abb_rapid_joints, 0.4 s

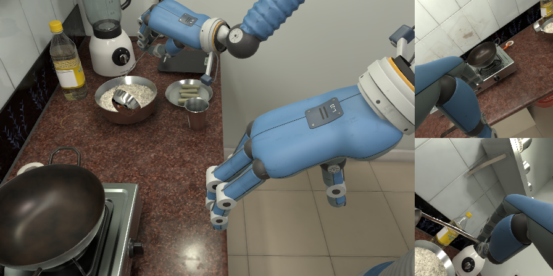R joints 112 16 19 73 -149 -59 124, 1004 -475 258, 52 -52 -68, 69 -21 69, 0, tips 27 60 197, 37 83 199, 7 85 199, -22 87 193. L joints 152 -12 11 106 -35 -9 50, 716 105 312, 0 0 -100, -100 0 0, 154, tips 27 17 196, 37 -167 198, 7 -168 200, -22 -169 194. Torso joints 325. Camera 829 437 749, 0 -73 -69, -100 -1 1
T_ROB_R: MoveAbsJ [112.0,16.0,19.4,73.3,-148.7,-58.6,124.4], vmax, fine, tool0;
T_ROB_R: g_MoveTo 0.0;
T_ROB_R: Set_thumb [26.6,60.2,196.9];
T_ROB_R: Set_index [37.1,83.1,199.3];
T_ROB_R: Set_middle [7.5,84.7,198.8];
T_ROB_R: Set_ring [-22.0,87.4,192.7];
T_ROB_L: MoveAbsJ [151.9,-11.6,11.1,106.3,-35.0,-9.4,49.8], vmax, fine, tool0;
T_ROB_L: g_MoveTo 153.6;
T_ROB_L: Set_thumb [26.5,17.3,196.4];
T_ROB_L: Set_index [37.1,-167.1,198.5];
T_ROB_L: Set_middle [7.1,-167.7,199.6];
T_ROB_L: Set_ring [-22.0,-168.6,193.7];
Set_torso [325.4];

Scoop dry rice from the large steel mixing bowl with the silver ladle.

T_ROB_R: MoveAbsJ [106.4,18.1,18.4,59.2,-147.0,-48.7,121.6], vmax, fine, tool0;
T_ROB_R: Set_thumb [28.8,81.6,189.3];
T_ROB_R: Set_index [36.1,68.9,193.5];
T_ROB_R: Set_middle [7.9,77.7,195.7];
T_ROB_R: Set_ring [-21.9,87.0,192.1];
T_ROB_L: MoveAbsJ [151.9,-11.4,11.1,106.3,-35.0,-9.5,49.7], vmax, fine, tool0;
